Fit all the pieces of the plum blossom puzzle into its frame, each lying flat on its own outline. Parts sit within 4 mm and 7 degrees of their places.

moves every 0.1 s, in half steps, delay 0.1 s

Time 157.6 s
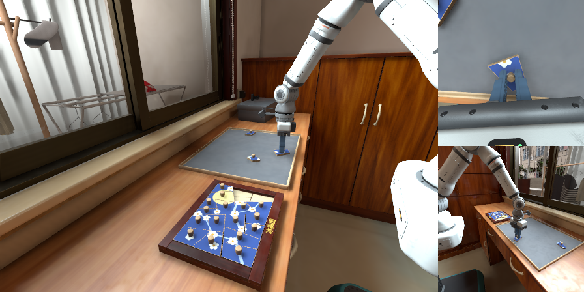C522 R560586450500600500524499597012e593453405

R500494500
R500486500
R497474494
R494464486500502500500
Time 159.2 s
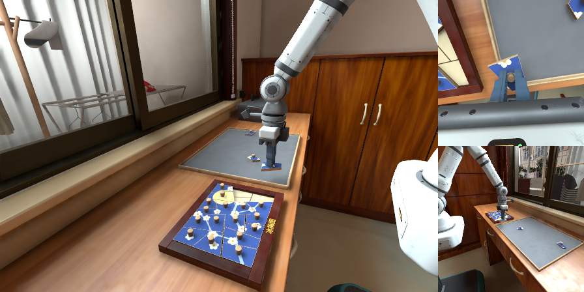C522 R534574394500600501549499587011e585441371

R450504394499514501500
R460510418497512500500
R474518449
R487526476
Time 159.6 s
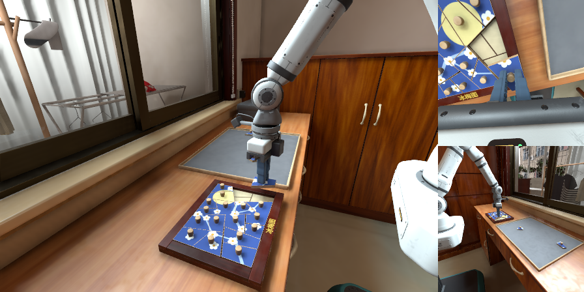C522 R524575373500600501558499581011e580442361

R496526490500502500500
R499522499
R500514500
hold
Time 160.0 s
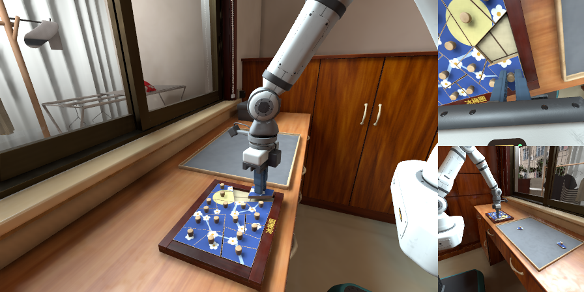C522 R523580369501600500559500580011e575445360

R500500500
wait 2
R500500500
R500504500
R500506500
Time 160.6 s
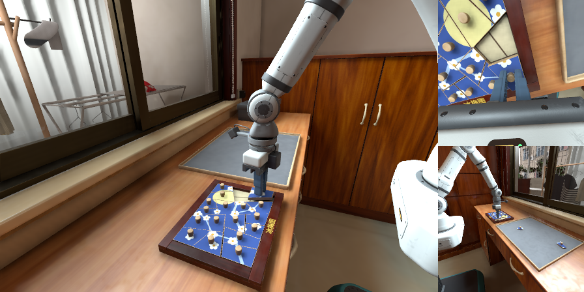C522 R523581370500600500559500580011e575445360

R500510500
R501510499
R504510499
R507506499
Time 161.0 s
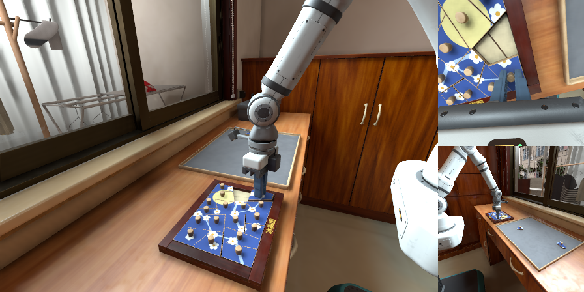C522 R523583369500600500559500580011e574446360

R506506500
R503504500
hold
hold
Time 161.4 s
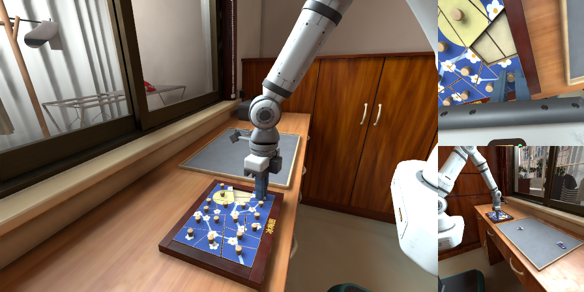C522 R523584369500600500559500580011e573447360

R501500499500502500514
hold
hold
hold
hold
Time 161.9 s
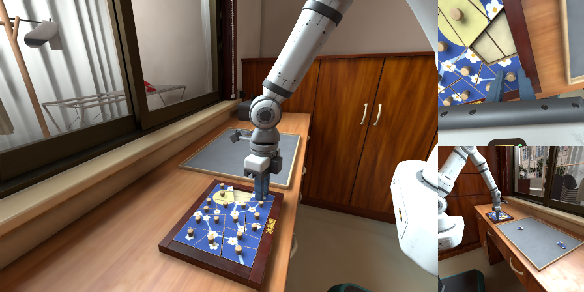C522 R524584369500600500560500580025e573447360

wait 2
R501492501
R501484501
R501472510
R503466520
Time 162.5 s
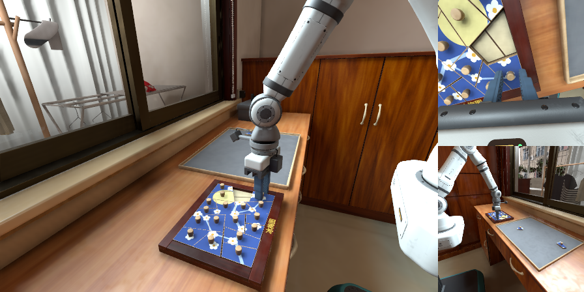C522 R524582369500600500560500580025e574446360

R503466548
R507474578501498501500
R510486609
R513494626
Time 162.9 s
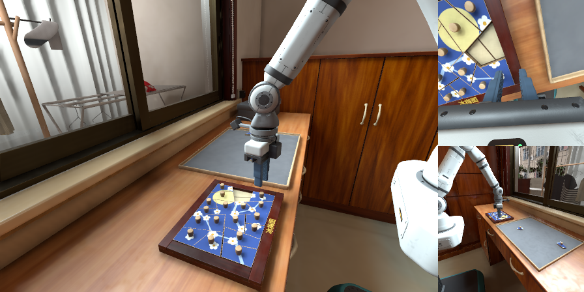C522 R525576378500600500560500580025e579443364

R514500636500498500500
R514500639
R514500639
R513500637501500501500
